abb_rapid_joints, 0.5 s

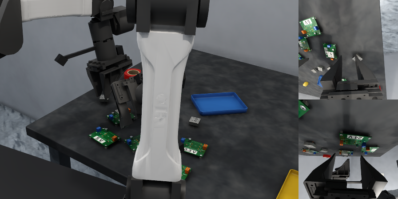R joints 19 9 140 -11 63 -26, 388 -123 45, 42 63 -66, -83 56 1, 75. L joints 28 72 22 81 76 4, 475 23 43, -4 -26 -97, 41 88 -25, 38. Camera -272 -418 520, 81 32 -49, 39 -92 4
T_ROB_R: MoveAbsJ [19.0,8.5,139.7,-10.6,62.8,-26.2], vmax, fine, tool0;
T_ROB_R: g_MoveTo 74.8;
T_ROB_L: MoveAbsJ [28.5,71.9,22.2,80.9,75.8,4.4], vmax, fine, tool0;
T_ROB_L: g_MoveTo 38.3;

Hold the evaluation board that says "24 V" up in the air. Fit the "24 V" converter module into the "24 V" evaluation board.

T_ROB_R: MoveAbsJ [16.0,2.5,149.8,-16.1,62.0,-26.2], vmax, fine, tool0;
T_ROB_L: MoveAbsJ [30.7,65.7,31.7,73.4,82.3,-26.4], vmax, fine, tool0;
T_ROB_L: g_MoveTo 38.2;
